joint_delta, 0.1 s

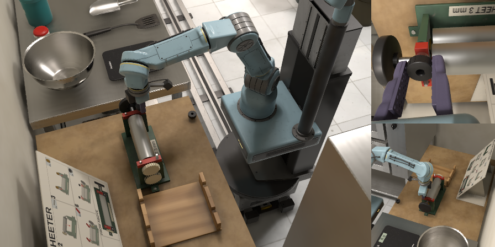R joints -39 25 -39 81 -13 96 -39, 554 122 152, 0 0 -100, -18 98 0, 28. Torso joints 348. Camera 659 1011 1197, -17 -59 -79, -95 30 -2

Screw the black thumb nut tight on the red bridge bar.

R466528425485534521736492
